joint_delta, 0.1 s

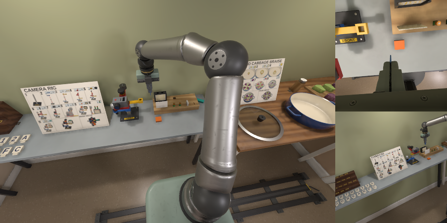R joints 20 35 53 87 -29 72 38, 568 143 258, 0 0 -100, -2 -100 0, 1. Torso joints 533. Base. Camera 8 137 720, 64 -11 -76, -17 -99 0

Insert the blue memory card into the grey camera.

R440505501467502527545499 B500500500
